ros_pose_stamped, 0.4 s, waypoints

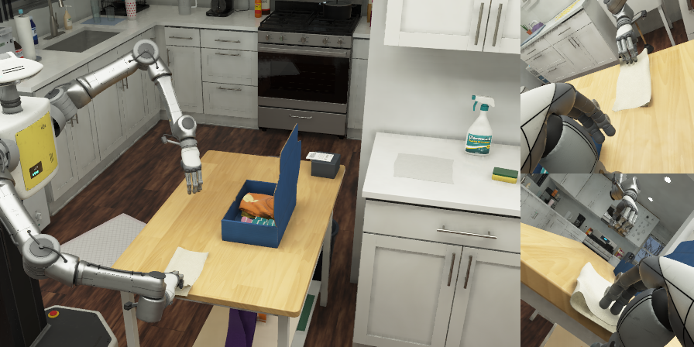R 655 -199 -4, 0 56 -83, 0 83 56, 43, tips 14 23 134, 25 82 136, 6 84 135, -11 78 132. L 596 216 172, 0 -1 -100, -50 87 -1, 43, tips 14 -21 134, 25 -80 135, 6 -80 135, -11 -81 131. Base. Camera 1273 -1701 1245, -18 87 -45, 98 21 0
right_pose: {position: {x: 0.6551, y: -0.1990, z: -0.0035}, orientation: {x: 0.001, y: 0.955, z: 0.295, w: 0.001}}
right_gripper: {position: 0.0432}
right_thumb: {thumb_x: 0.0141, thumb_y: 0.0235, thumb_z: 0.1342}
right_index: {index_x: 0.0251, index_y: 0.0817, index_z: 0.1355}
right_middle: {middle_x: 0.0061, middle_y: 0.0840, middle_z: 0.1351}
right_ring: {ring_x: -0.0112, ring_y: 0.0776, ring_z: 0.1316}
left_pose: {position: {x: 0.5962, y: 0.2161, z: 0.1721}, orientation: {x: 0.259, y: -0.966, z: 0.003, w: 0.000}}
left_gripper: {position: 0.0433}
left_thumb: {thumb_x: 0.0137, thumb_y: -0.0209, thumb_z: 0.1340}
left_index: {index_x: 0.0249, index_y: -0.0803, index_z: 0.1355}
left_middle: {middle_x: 0.0064, middle_y: -0.0805, middle_z: 0.1352}
left_ring: {ring_x: -0.0112, ring_y: -0.0810, ring_z: 0.1315}
base: {forward: 0.0000, left: 0.0000, turn_left: 0.000}

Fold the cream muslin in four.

right_pose: {position: {x: 0.6547, y: -0.1971, z: 0.0005}, orientation: {x: 0.001, y: 0.956, z: 0.292, w: 0.000}}
right_gripper: {position: 0.0303}
right_thumb: {thumb_x: 0.0152, thumb_y: 0.0334, thumb_z: 0.1332}
right_index: {index_x: 0.0241, index_y: 0.0737, index_z: 0.1349}
right_middle: {middle_x: 0.0060, middle_y: 0.0800, middle_z: 0.1351}
right_ring: {ring_x: -0.0113, ring_y: 0.0741, ring_z: 0.1316}
left_pose: {position: {x: 0.5968, y: 0.2158, z: 0.1713}, orientation: {x: 0.264, y: -0.964, z: 0.004, w: 0.000}}
left_gripper: {position: 0.0434}
left_thumb: {thumb_x: 0.0132, thumb_y: -0.0204, thumb_z: 0.1345}
left_index: {index_x: 0.0248, index_y: -0.0802, index_z: 0.1355}
left_middle: {middle_x: 0.0063, middle_y: -0.0805, middle_z: 0.1351}
left_ring: {ring_x: -0.0112, ring_y: -0.0809, ring_z: 0.1314}
base: {forward: 0.0000, left: -0.0007, turn_left: 0.000}
